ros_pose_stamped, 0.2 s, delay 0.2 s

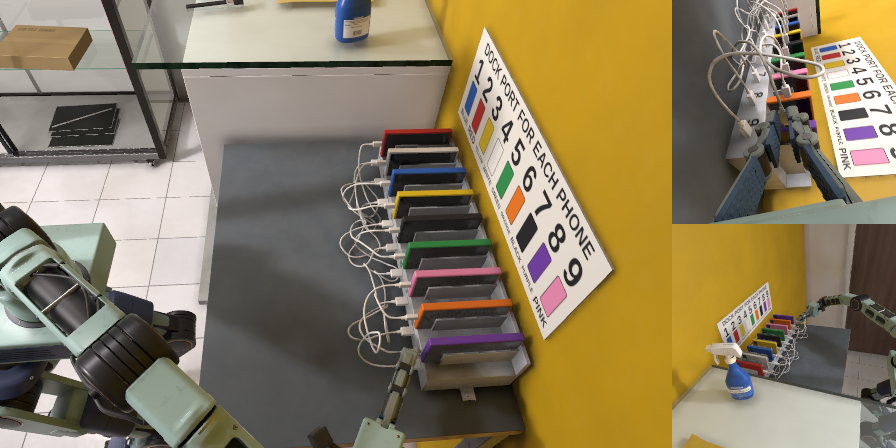R 668 -223 92, 48 87 -12, 0 13 99, 11. Base. Camera 503 -477 802, 9 61 -79, 99 -10 4
pose: {position: {x: 0.6683, y: -0.2234, z: 0.0925}, orientation: {x: 0.164, y: 0.729, z: 0.639, w: 0.183}}
gripper: {position: 0.0108}
base: {forward: 0.0000, left: 0.0000, turn_left: 0.000}

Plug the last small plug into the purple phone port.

pose: {position: {x: 0.6865, y: -0.2233, z: 0.0920}, orientation: {x: 0.162, y: 0.728, z: 0.639, w: 0.189}}
gripper: {position: 0.0000}
base: {forward: -0.0002, left: 0.0000, turn_left: 0.000}
